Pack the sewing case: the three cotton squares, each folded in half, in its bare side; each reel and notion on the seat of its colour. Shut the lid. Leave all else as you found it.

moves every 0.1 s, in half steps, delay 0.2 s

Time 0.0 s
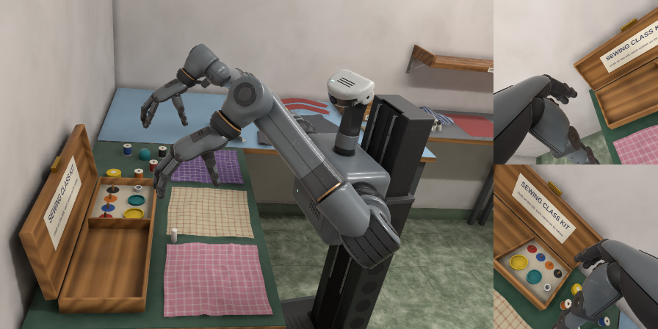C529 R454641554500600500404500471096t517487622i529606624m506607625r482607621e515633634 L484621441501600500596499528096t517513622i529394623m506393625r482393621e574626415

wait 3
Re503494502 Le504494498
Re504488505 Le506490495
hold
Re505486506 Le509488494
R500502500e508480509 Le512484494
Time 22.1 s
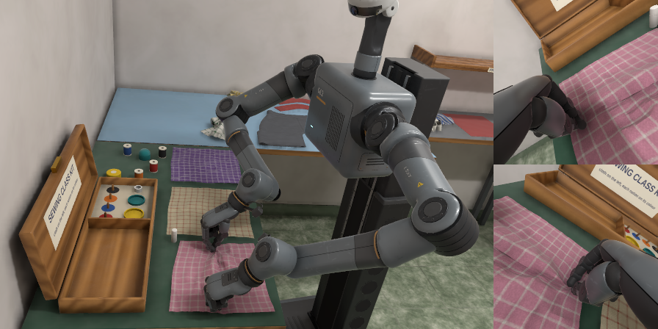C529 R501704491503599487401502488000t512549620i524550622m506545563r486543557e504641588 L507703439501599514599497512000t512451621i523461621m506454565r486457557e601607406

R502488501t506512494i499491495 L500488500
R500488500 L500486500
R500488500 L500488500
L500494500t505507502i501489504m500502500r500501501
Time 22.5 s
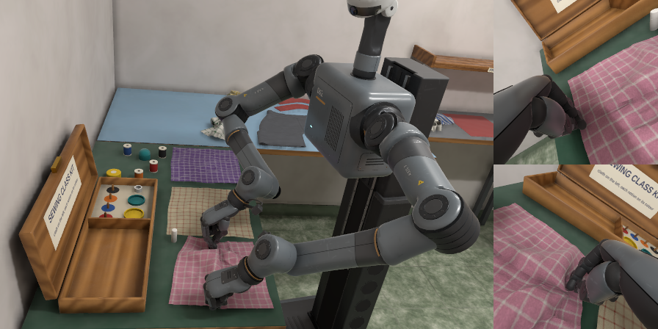C529 R501702491504599486401502488000t513553618i523545619m506546563r486543557e503640588 L506701439501599514599497512000t512451621i523461621m506454565r486457557e601605406

Rt504489505i501511506m500498512r500498510 Lt504507503m500502504r500502505
Rt504492505i501509506 Li501490503m500502506r500502507
Rt504491504i500506504 Lt504502501i501495501
Ri500503503r500500503 Lt503503501i500495502
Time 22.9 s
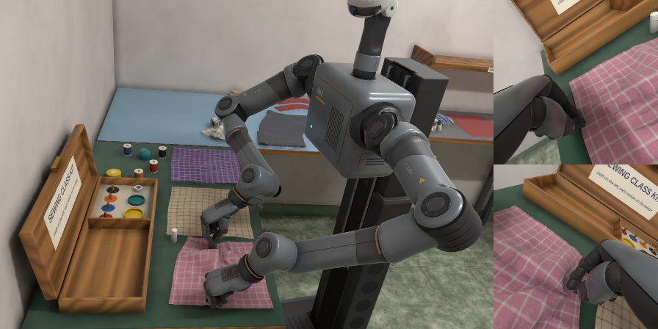C529 R501701491504599487401502488000t513549621i524548622m506544571r487540564e503640588 L506700439501599514599497512000t512453622i523456622m506456568r487459561e601605406

Rt505503499i500497499m500500501r500500499 Lt503502501m500500502
Rt505506498i500496498m500500497r500500497 Lt502502501i500496502m500500501r500500499
Rt503498501i500504501 Lt502503501i500495502
R500502500503500500500m500500497r500500497 Lt502504501
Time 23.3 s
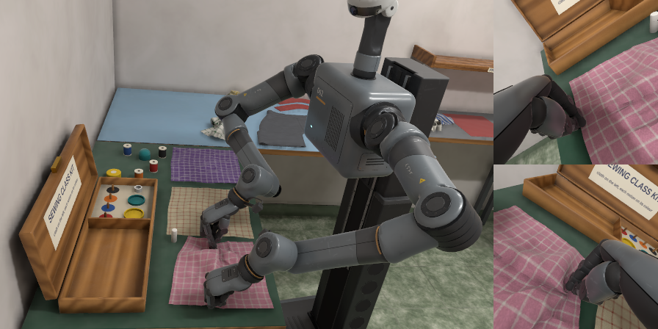C529 R501701491504599487401502488000t512549621i523545622m506544574r487540565e503640588 L506700439501599514599497512000t512452622i523456622m506456570r487459563e601605406

R500506500504500501500t503496501i501505502m500500497r500500497
R501508498506500502500m500500497 Lt501503501
R501510498509500502500t503498501m500500497r500501499
R501508498t504506498i500497498 Lm500500499r500500499
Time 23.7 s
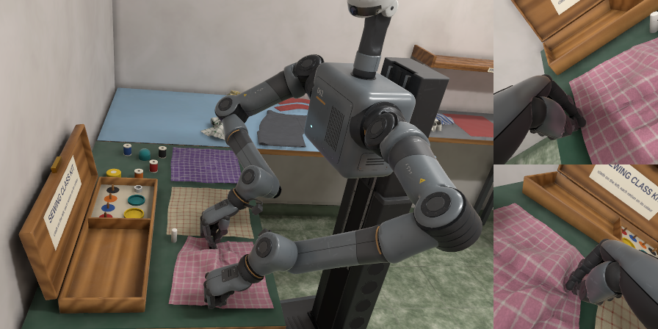C529 R501702491503599490401502488000t512548621i523546623m506545570r487541561e503640587 L506700439501599514599497512000t511453622i523456622m506456570r487459563e601605406

R500506500504500501500t505515494i499488493r500501499 Lt501503500
Rt506519491i498483490m500500497r500501498 Lt500503500
Rr500500497
Rm500500497r500501497 Lt500504501i500494502
